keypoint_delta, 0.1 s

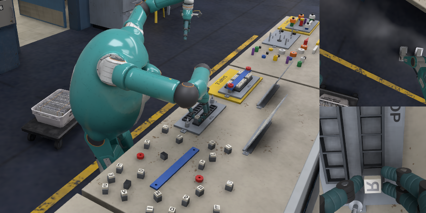R 217 903 1453, 0 100 -1, 86 -1 -51, 21, tips 0 -20 145, 12 18 146, -12 18 146. L 183 706 2051, 1 100 0, -11 0 -99, 126, tips 0 75 145, 12 -74 147, -12 -74 147. Base. Camera 954, 2 51 86, 100 -4 0

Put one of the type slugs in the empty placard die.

R500505500513500493487500509t500509497i500492497m500492497 B500500500
